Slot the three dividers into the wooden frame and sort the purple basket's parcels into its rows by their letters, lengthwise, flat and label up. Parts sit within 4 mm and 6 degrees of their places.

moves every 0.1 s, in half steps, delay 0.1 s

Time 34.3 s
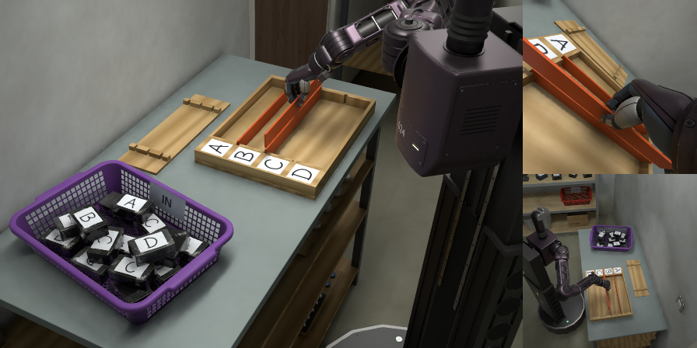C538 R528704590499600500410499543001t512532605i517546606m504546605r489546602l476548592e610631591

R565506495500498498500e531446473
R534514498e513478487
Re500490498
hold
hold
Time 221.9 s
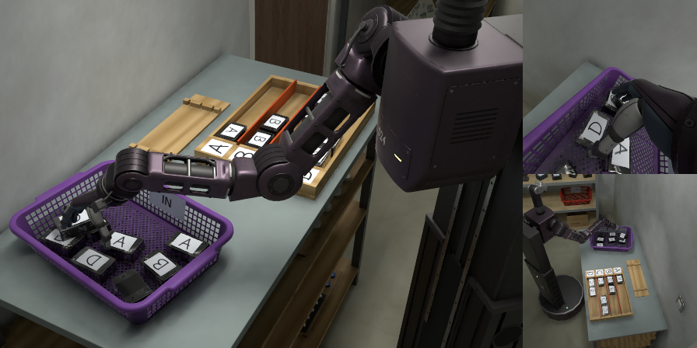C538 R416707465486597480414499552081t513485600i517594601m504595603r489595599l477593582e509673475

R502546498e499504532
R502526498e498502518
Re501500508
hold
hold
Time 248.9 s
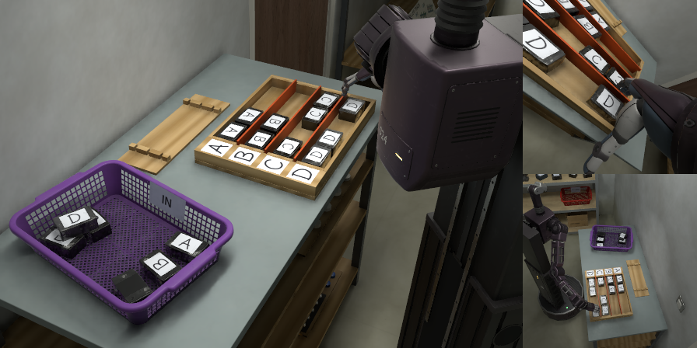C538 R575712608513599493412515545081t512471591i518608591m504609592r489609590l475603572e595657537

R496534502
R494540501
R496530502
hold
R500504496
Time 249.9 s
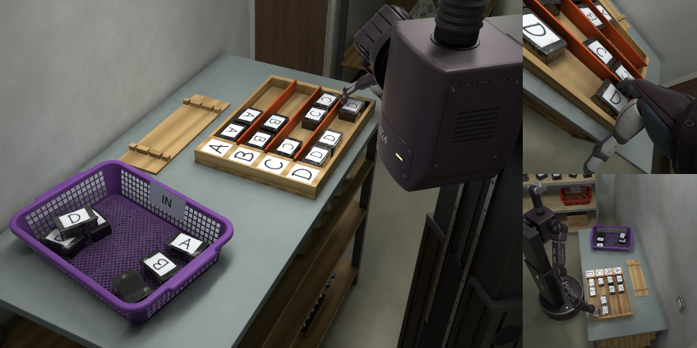C538 R575719608513599493412515545081t512471591i518608591m504609592r489609590l475603572e592658538

R500490496
R498480496
R498472496
R498466496
R500468498
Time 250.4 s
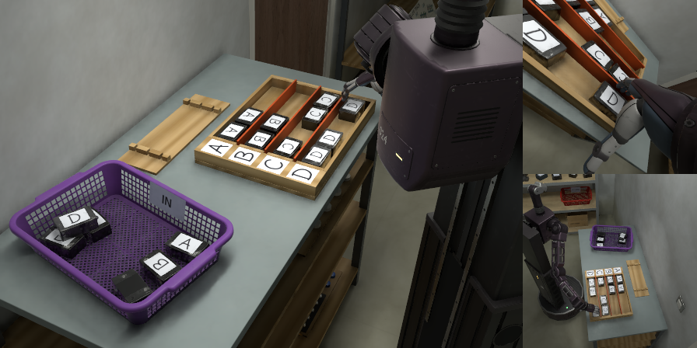C538 R575715608513599493412515545081t512471591i518608591m504609592r489609590l475603572e593657538

R498478498
hold
hold
hold
hold
R496498500500510500500t500507505i500488509m500488509r500487509l502489510
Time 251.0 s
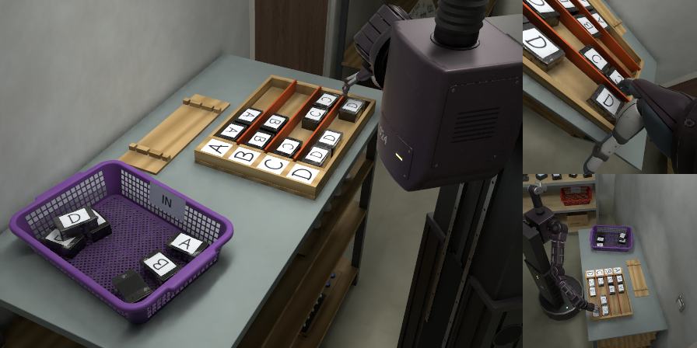C538 R575712608513599493412515545081t512471591i518608591m504609592r489609590l475603572e595656537

R494498501502522502500t500512508
R490498503504538502500i500487509m500487508r500487509l501489510
R487496505504550504500i500486507m500487506r500487506l500491506
R485496507504560504500t500504502i500486505m500488504r500487504
R483496506506562505500t500504502i500488503m500489502r500488502
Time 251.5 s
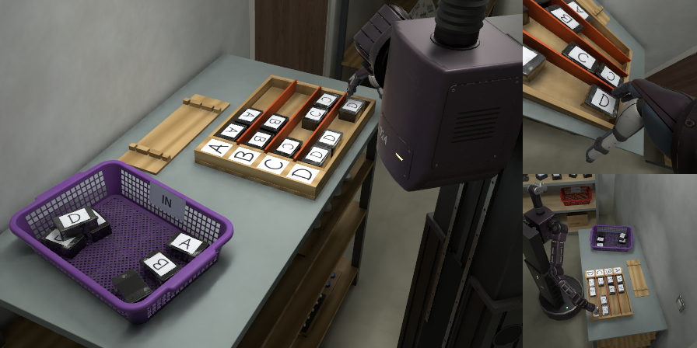C538 R573712609510599491426513566081t512482599i518590603m504591604r489591601l477588586e596659534

R483498506506564505500t500505503i500493501m500493501r500495500l500495503
R483498506506564505500t500507503m500495500r500497500l500496502
R483498508506566503500t500511503l500501500e472534483
R483496508508566503500t500505501i500497500l500499501e461538484
R483496508508566503500t501520504i500490501m500494500
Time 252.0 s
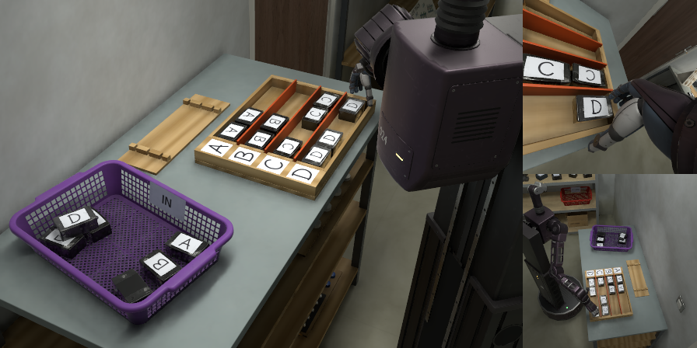C538 R570712612503600492468508595075t512493604i517581605m504581605r490582602l477584588e593666529

R483498506508566501500t500507501i500498500m500499500
R483498506506566499500t500501500i500503500m500501500
R483498506506564499500
R485496507506562499500
R485496507506556499500i500501500
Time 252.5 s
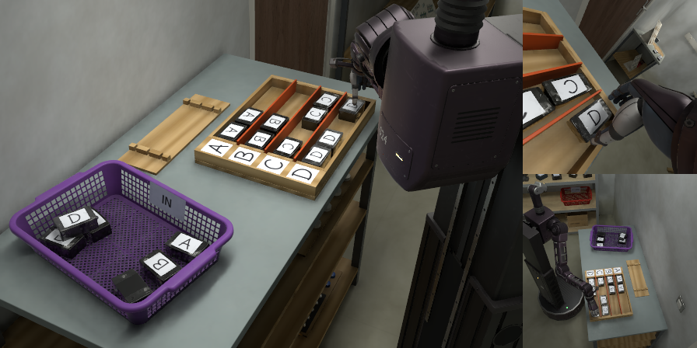C538 R566711614500600497520503598069t512499605i517580606m504580605r490582602l477580590e582673527

R487498505504546498500
R490498503504534498500
R494498499502520498500
hold
hold
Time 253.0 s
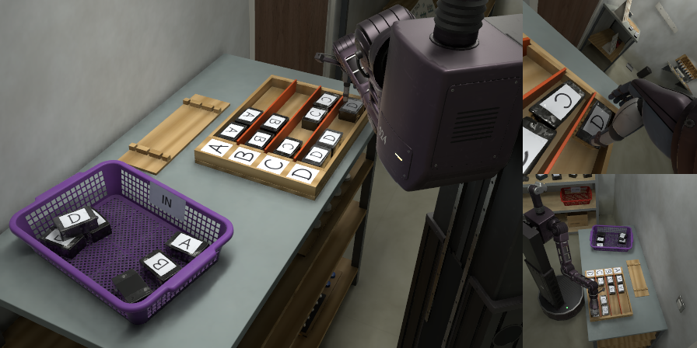C538 R564711615500600500549500587070t512498605i517581606m504581605r490582602l477580590e572675529

hold
hold
R498520498
R498538498
R498546496
R498532498
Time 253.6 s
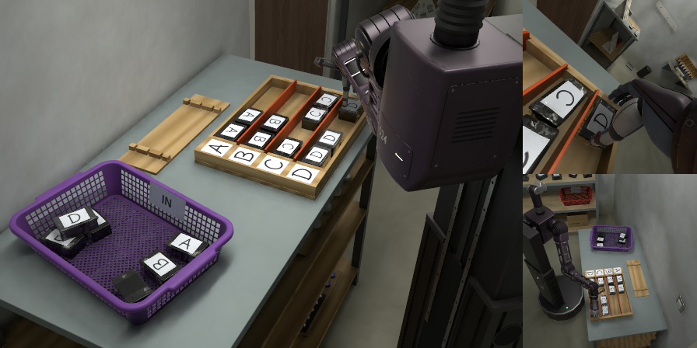C538 R564716615500600500549500587070t512498605i517581606m504581605r490582602l477580590e571676529

R498516498
R498504498
hold
R500500496500498500500
hold
R501498494500496500500
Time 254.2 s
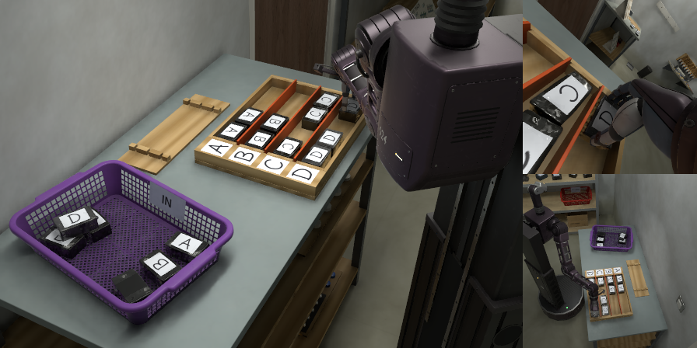C538 R564719615500600500548500588070t512498605i518581605m504581605r490582602l477580590e570676528

hold
R500498496500496500500
R500500496
R500500496502496500500
R501498494
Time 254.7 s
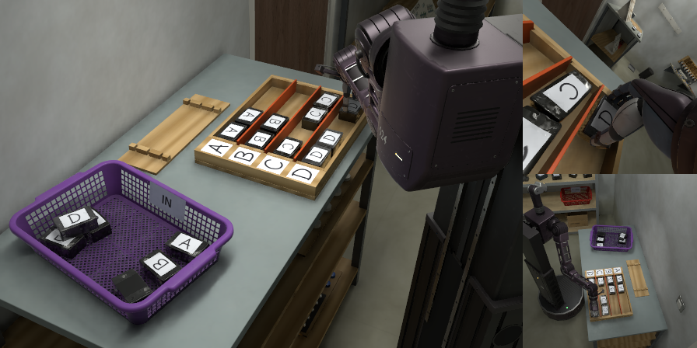C538 R564719615500600500546500589071t512498605i518581605m504581605r490582602l477580590e571676528

R500498496500498500500
hold
R498498498
R498496496
R498490496
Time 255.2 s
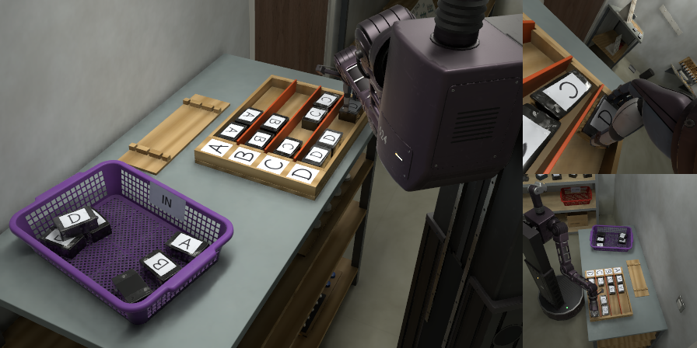C538 R564719614500600500545500589070t512498605i518581606m504581605r490582602l477580590e572677527

R498480498
R498472498
R498466498
R498468498
R498478498
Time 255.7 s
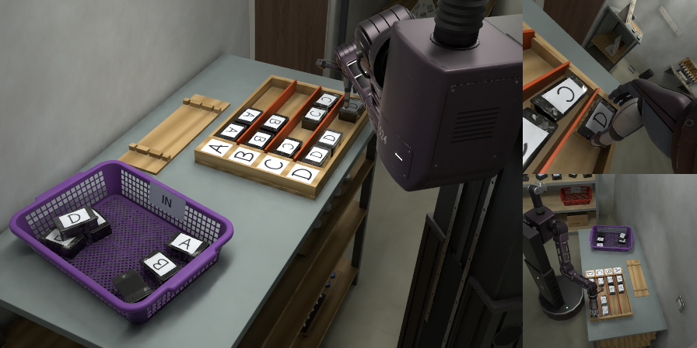C538 R564714614500600500545500589070t512498605i518581606m504581605r490582602l477580590e573676527

hold
hold
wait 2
R482496484500490500500t500490498i500511498m500513499r500512498l499510494
R461496466500482500500t500487496i500513496m500514498r500513497l500510494
R432494443500468498500
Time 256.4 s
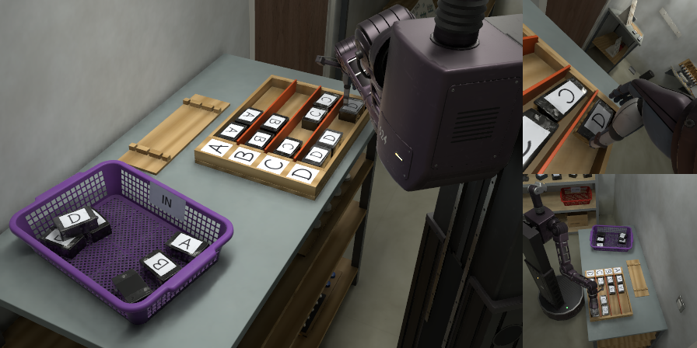C538 R563712613500600500542500591081t512493604i518587605m504588605r489588602l477584588e573676527

R409494426500460498500i500504498
R394494417500452498500i500504498
R387494410498448498500
R387494408498446498500e504516462
R385492408498446498500e501512470
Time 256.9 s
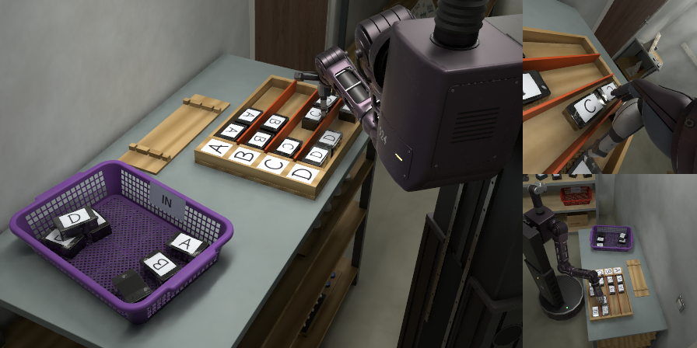C538 R541710596502600501508499600081t512485601i517591603m504594603r489595600l478588586e573682517

R385492408500448498500e496510477
R383492407500448498500e506498499
R383494407500446498500e518486522
R385494408500446498500e516480542
R385494408500446498500l499502499e499482544
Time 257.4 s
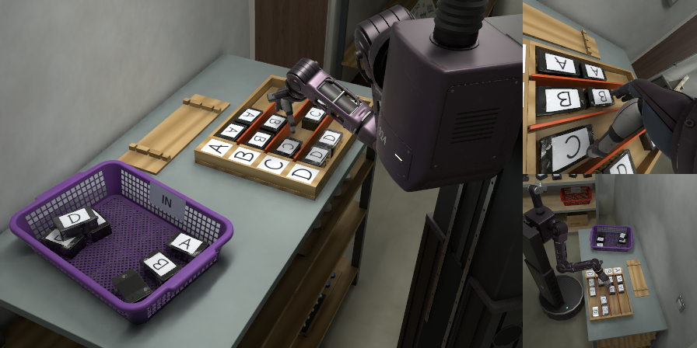C538 R514709575503600503467499594081t512485601i517591603m504594603r489595599l478588585e575683513

R385494408500446498500e478488540
R385492406500446498500l499502498e458494532
R385492406500446498500l499503498e445500526
R387492408500448500500l499503498e435502521
R385494408500448500500l500502498
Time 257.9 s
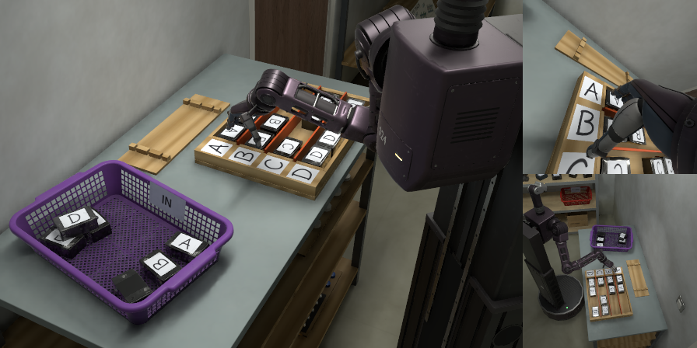C538 R488707554504600505430499572081t512485601i517592603m504594603r489595599l477590584e569680521

R385494408502446500500l500502499
R387494410502446498500
R387492410502448500500
R387492410502448500500
R387492410502448500500
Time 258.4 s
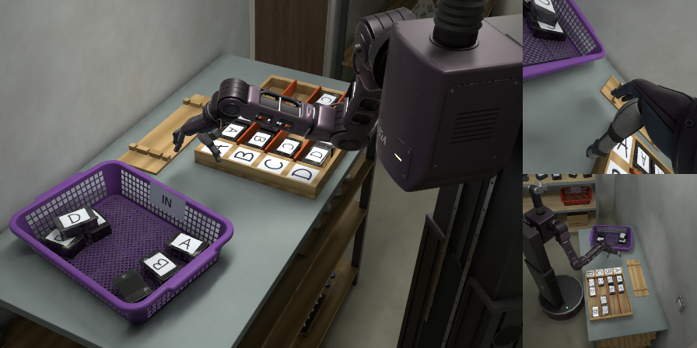C538 R462705533502600508407499537081t512485601i517592603m504594603r489595599l476593582e550680525

R387494410502448500500
R387492410502448500500
R387492410502446500500
R387492410502446500500
R387492410502446502500
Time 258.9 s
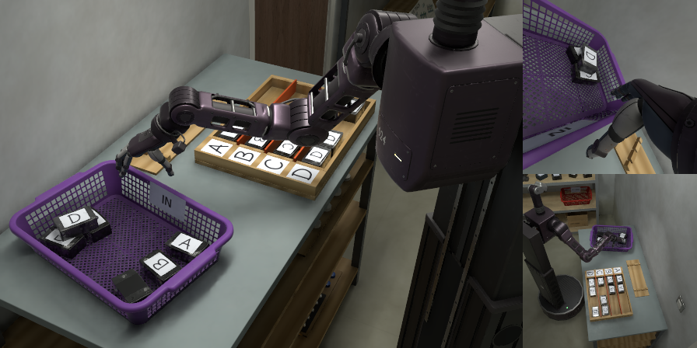C538 R435704512499600510400499495081t512485601i517592603m504594603r489595599l476593582e526675522

R387492410502448502500
R391492412500448502500
R402496419500454502500
R417502433500460502500
R442518454502472502500
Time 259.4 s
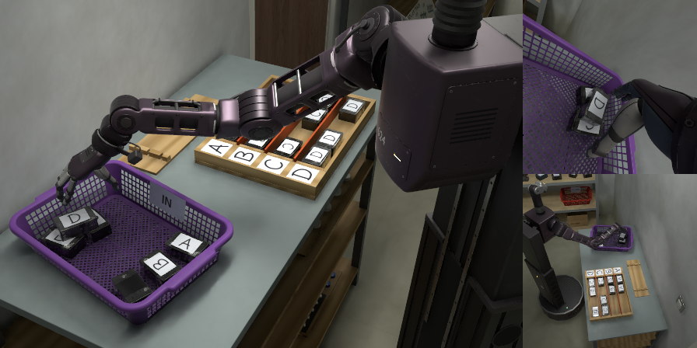C538 R410703492494599509410499456081t512485601i517592603m504594603r489595599l476593582e501663510

R469528473502484502500
R489526489
hold
hold
hold
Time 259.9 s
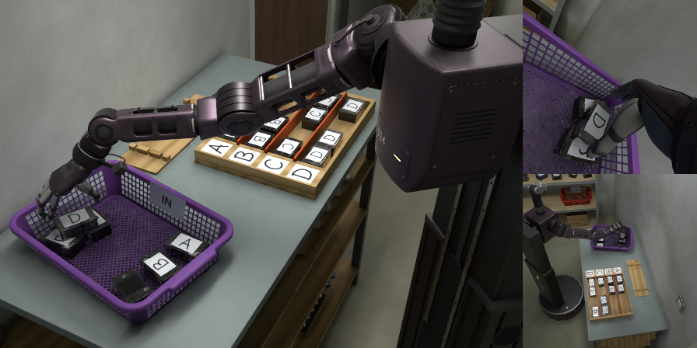C538 R404707487492599509415498447081t512485601i517592603m504594603r489595599l476593582e491654500

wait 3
R508498501
hold
hold
R502498498
hold
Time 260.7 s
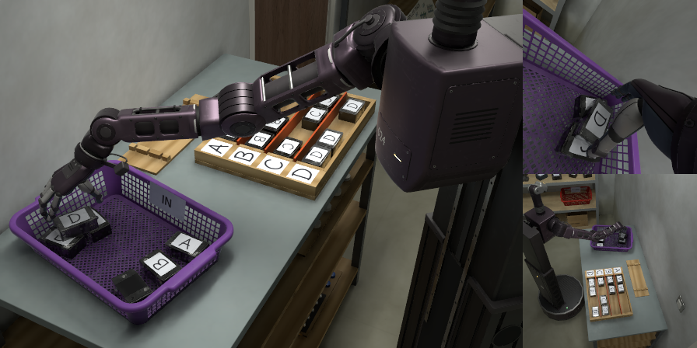C538 R404707488492599509415498447081t512485601i517592603m504594603r489595599l476593582e492655501

hold
R503516494
R501534492500498502500
R501544492
R500538496
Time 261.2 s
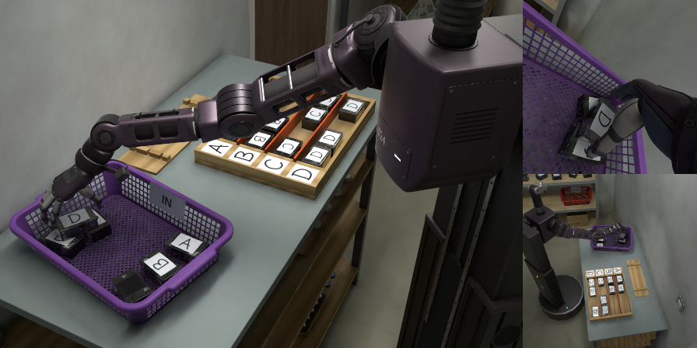C538 R404712487492599509416498446081t512485601i517592603m504594603r489595599l476593582e491654499

R502524498500500500500
hold
hold
hold
Rt500503502i500493502m500494502r500496503l500493505
Rt500505502
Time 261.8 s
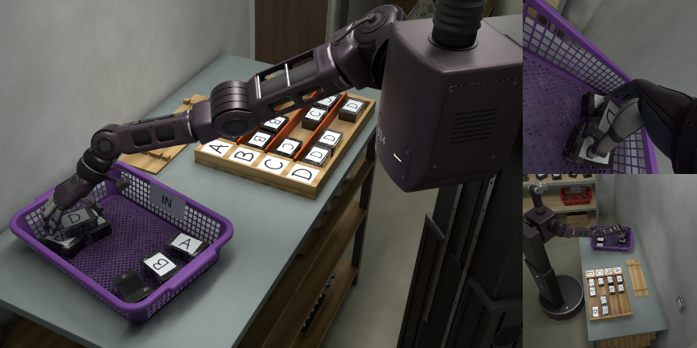C538 R404716487492599509416498446081t512485601i517592603m504594603r489595599l476593582e489652496

Rt500505503r500495502
Rt500505502i500498500m500496501r500493500l500497502
Rt501500500i501504499m500494500l500496502
Rr500495500
Rm500495500r500494500l500497501
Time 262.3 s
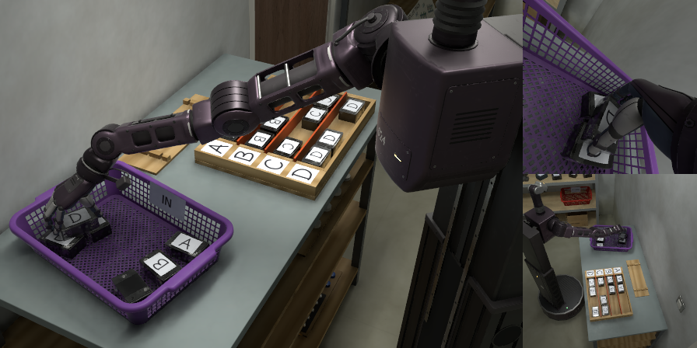C538 R404716487492599509416498446081t512487602i517583606m504586605r490586602l477585588e489652496

Rt500501500m500494500r500494500
Rr500494500l500503499
Rt499503501m500499500r500499500l500498501
Rt499512504i499497501r500499500
Rt500519505i499494501m500499500r500498500
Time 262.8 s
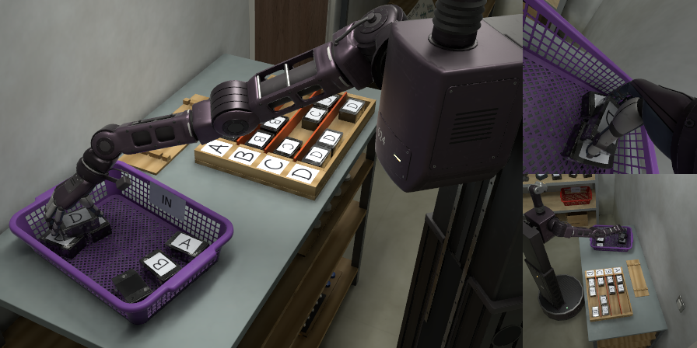C538 R404716487492599509416498446081t513486601i518587605m504580605r490580602l477583588e489652496

R502496498t500520505i499492502m500495501
R502482498t500516503m500492500r500494501
R502460498t499515503
R502428498m500491500
R504406500t498515503
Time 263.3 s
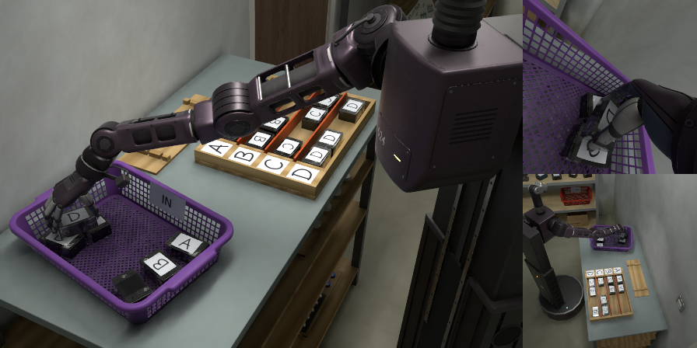C538 R404713486492599509416498446080t514491604i517584606m503583605r489581602l477580590e490653498

R504406498
R502426498
R502458498
hold
Rt497515503i501495501m500493500
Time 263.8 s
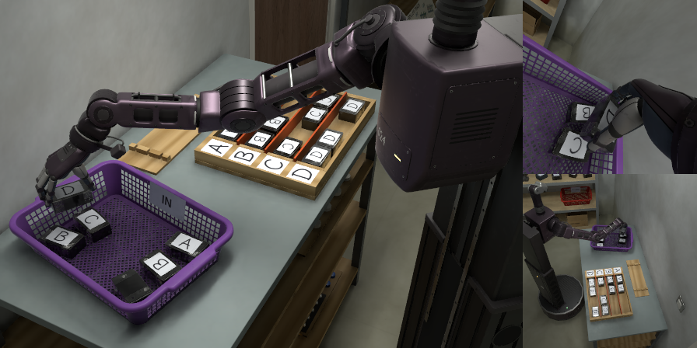C538 R404696487492599509416498446080t514491604i517584606m503582605r489580602l477580590e492654504

R502498498
hold
R502494498
R502482498e500484498
R502464498e500466498
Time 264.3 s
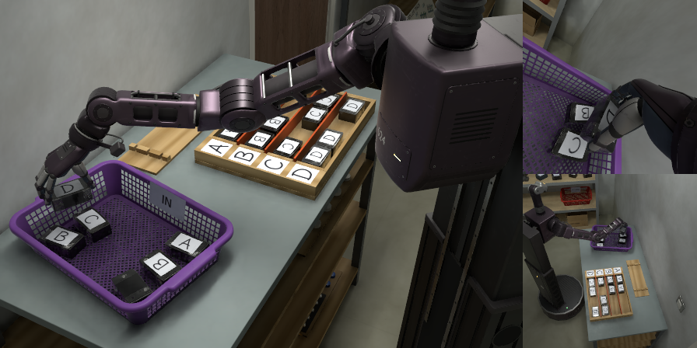C538 R404695487492599509416498446079t513491604i517583606m503582605r489580602l477580590e492654504

R502446498e500452500
R504440498e500450502
R504442498e500450502
R502444498e500450500
R502450498e500450500
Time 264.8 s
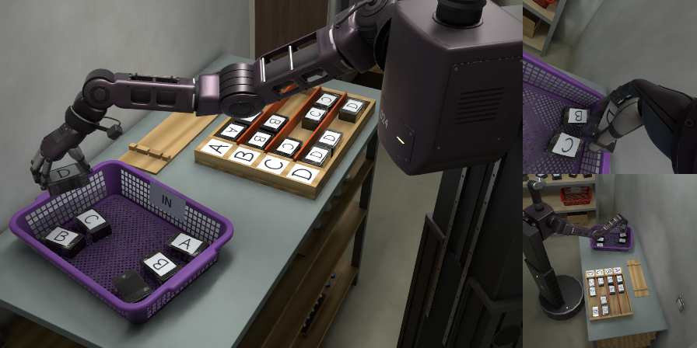C538 R404684487492599509416498446079t513491604i517583606m503582605r489580602l477580590e492645504

R502452498e500450500
R504460498t497514503m501493500r501496501e500452498
R502472498e500462498
hold
hold
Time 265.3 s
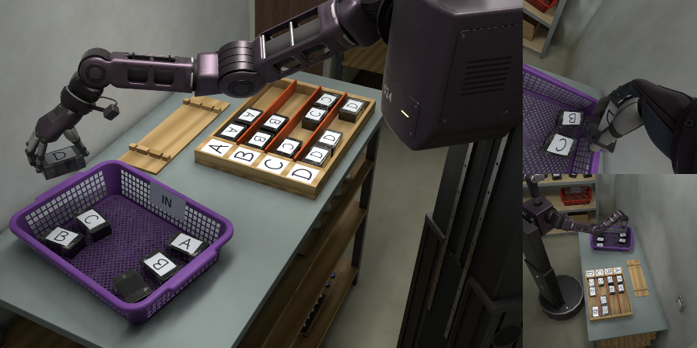C538 R404674487492599509416498446080t512490603i518583606m504582605r490581602l477580590e492634504

Rt499514503r500497500
hold
hold
R523500512498510500500
R545506529498520500500t500514503i499496501r500496501
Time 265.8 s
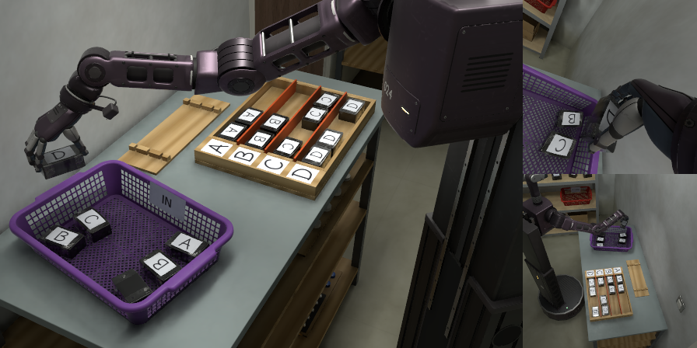C538 R404674487492599509416498446080t512491604i518583606m504582605r490581602l477580590e492633504

R575514552496534498500
R597518569494546497500
R612522578492554497500
R620524581492558497500
R620524581490558499500t500513503m499493500r501498500e618554545
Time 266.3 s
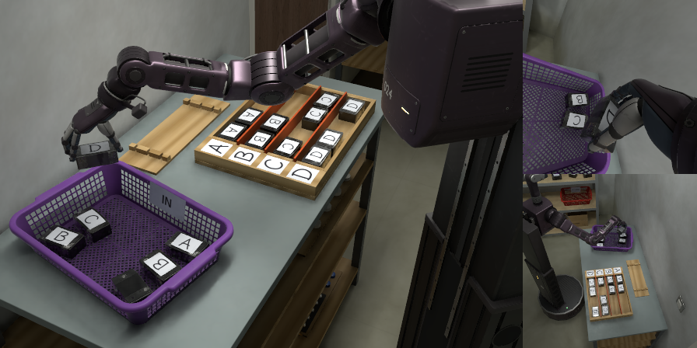C538 R421678499496600507404498472080t513491604i517583606m504582605r489581603l477580590e509647516

R620524583490558499500e619546533
R620524585492558499500e620540523
R620526585492558499500
R622526585492560501500
R622526585492560501500
